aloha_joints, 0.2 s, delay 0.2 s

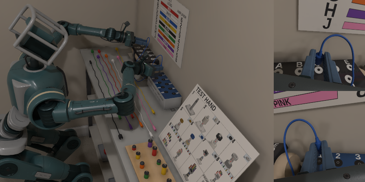R joints 99 22 -94 93 -157 60 81, 661 -17 130, 96 18 -23, 20 -98 4, 10. L joints 110 53 -105 93 -130 24 51, 679 233 162, 92 -31 -23, -33 -94 -5, 16. Torso joints 141. Base. Camera -38 -1301 951, 34 76 -56, 93 -38 5
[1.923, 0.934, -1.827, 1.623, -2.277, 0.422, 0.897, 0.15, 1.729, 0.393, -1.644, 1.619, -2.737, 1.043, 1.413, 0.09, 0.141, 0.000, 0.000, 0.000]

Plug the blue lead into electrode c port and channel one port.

[1.737, 0.918, -1.652, 1.641, -2.584, 0.486, 1.147, 0.00, 1.749, 0.322, -1.758, 1.567, -2.842, 1.064, 1.625, 0.00, 0.141, 0.000, 0.000, 0.000]
